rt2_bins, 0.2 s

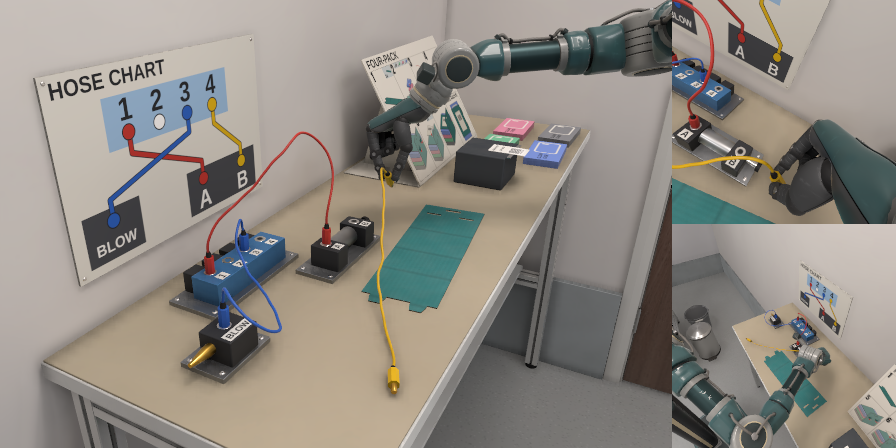R 530 -352 117, 0 27 -96, 99 -15 -4, 5, tips 14 26 124, 17 49 125, 7 45 62, -10 43 55, -22 42 51. Base. Camera 328 630 488, 26 -87 -43, -96 -28 0

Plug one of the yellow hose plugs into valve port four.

0 156 137 129 154 126 128 255 128 123 130 127 132 131 128 128 128 128 128 128 128 128 128 128 128 128
